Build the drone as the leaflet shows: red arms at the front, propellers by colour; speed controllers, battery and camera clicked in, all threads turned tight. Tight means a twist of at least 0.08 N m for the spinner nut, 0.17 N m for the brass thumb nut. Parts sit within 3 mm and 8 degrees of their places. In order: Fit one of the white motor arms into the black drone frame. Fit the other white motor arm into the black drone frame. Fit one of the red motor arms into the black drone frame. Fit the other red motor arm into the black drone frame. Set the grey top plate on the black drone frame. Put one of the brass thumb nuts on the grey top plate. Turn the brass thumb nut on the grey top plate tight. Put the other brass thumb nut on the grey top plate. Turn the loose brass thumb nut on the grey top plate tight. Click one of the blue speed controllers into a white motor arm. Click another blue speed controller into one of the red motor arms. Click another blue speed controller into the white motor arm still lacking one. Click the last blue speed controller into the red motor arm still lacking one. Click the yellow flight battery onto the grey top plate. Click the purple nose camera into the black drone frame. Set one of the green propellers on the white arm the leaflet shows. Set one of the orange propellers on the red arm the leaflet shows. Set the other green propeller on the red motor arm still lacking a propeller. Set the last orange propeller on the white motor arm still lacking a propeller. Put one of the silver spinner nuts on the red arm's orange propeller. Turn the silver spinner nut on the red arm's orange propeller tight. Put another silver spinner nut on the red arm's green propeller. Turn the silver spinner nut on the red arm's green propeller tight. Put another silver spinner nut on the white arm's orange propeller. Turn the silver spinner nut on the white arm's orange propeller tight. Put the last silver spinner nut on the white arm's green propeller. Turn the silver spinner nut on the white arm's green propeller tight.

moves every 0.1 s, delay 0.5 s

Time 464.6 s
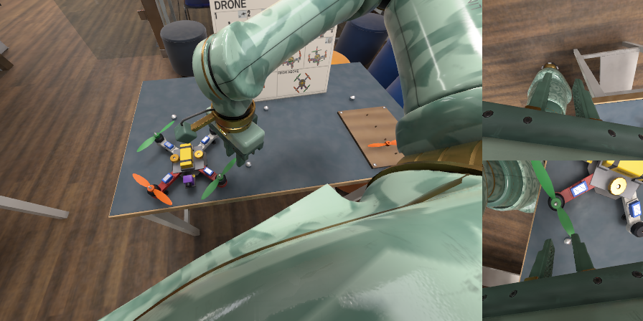C560 R499582303499600501436499577027e558513336 L378580248500600500523500597033e375534176 E471560

R563502525501504499500
R564502519501504499500
R566501512500504499500
R567501506500505499500
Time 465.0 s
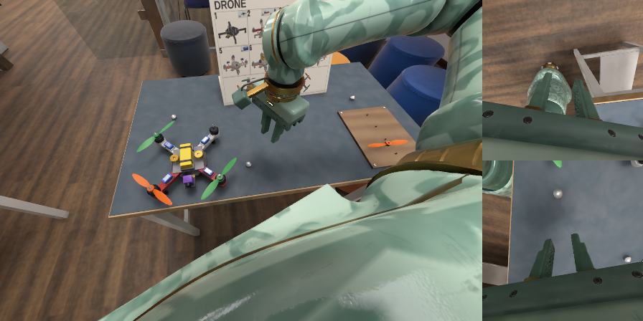C560 R522582319499600500441499581027e591520328 L378580248501600500523500597033e375534176 E471560

R568502501500505499500
R568502498501504498500e522527440
R568502497500504498500e514525445
R567502496500505499500e508524448
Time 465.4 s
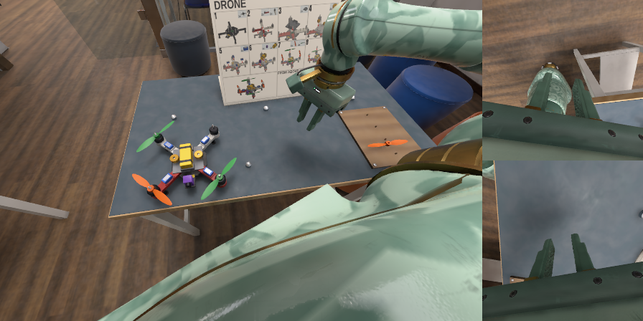C560 R548583329498600501445499584027e615531309 L378580248500600500523500597033e374534176 E471560

R568503496500505499500e504520453
R567506496500504498500e502511460
R564511497500504498500
R555517498500504499500
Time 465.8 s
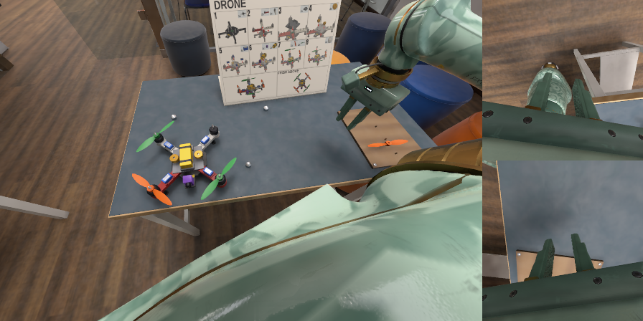C560 R576583329498600501451498587027e629542284 L378580248500600500523500597033e375534176 E471560

R539523498500503499500
R522523499
R509514499
R503504500e498507500
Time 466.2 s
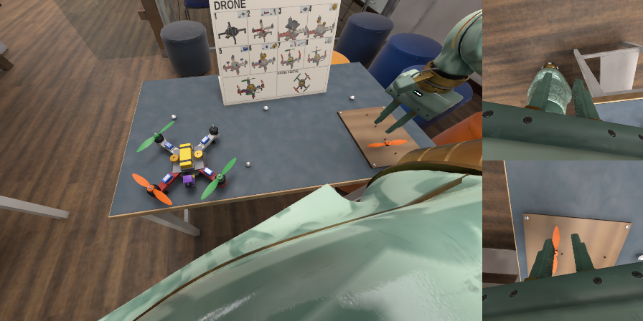C560 R603586327498600501456499590027e631551264 L378580248500600500523500597033e374534176 E471560

hold
hold
R500509500
R501518499
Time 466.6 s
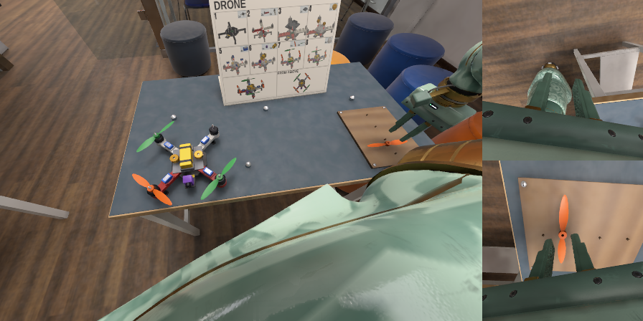C560 R617595326499600500459499591027e629557257 L378580248500600500523500597033e374534176 E471560

R501521500
R501518500e494514499
R500513500500500499500e495512499
R500509499e496509499
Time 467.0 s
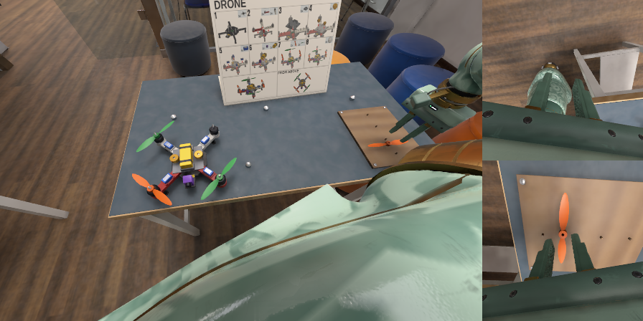C560 R618595326499600501459499591027e629559257 L378580248500600500523500597033e375534176 E471560

hold
R500501500
hold
R500500500500500500480
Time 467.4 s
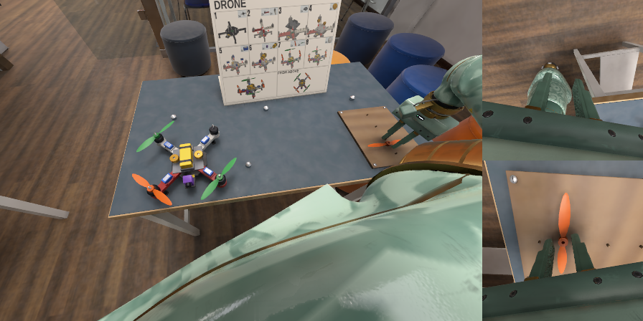C560 R618604327499600500459499591027e627564256 L378580248500600500523500597033e375534176 E471560

hold
hold
hold
R499491500500501500500
R496475500500502500500
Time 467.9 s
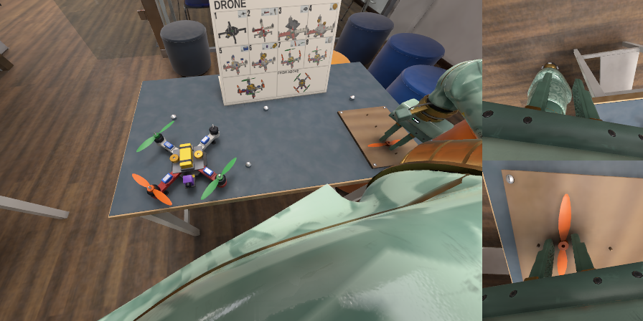C560 R618605327500600500459500591027e626566256 L378580248500600500523500597033e374534176 E471560

R485466500500504500500e511471507
R470466501500507500500e510471512
R458473502500509501500e508472517
R451481503499509501500e507473522
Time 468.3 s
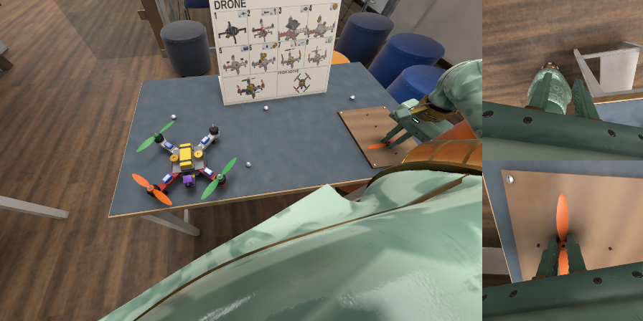C560 R618605327500600500459500591014e626566256 L378580248500600500523500597033e375534176 E471560

R448487502499509501500e504476528
R447492503500510501500e501480532
R445494503500510501500e497483539
R445495503500510501500e494483543
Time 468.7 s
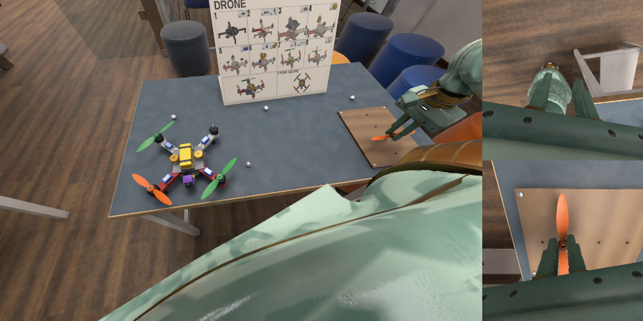C560 R611593327501600501465499594014e629556259 L378580248500600500523500597033e374534176 E471560

R446495502500510500500e491482546
R446495502500509500500e485483549
R446495503500509501500
R446495503500510501500
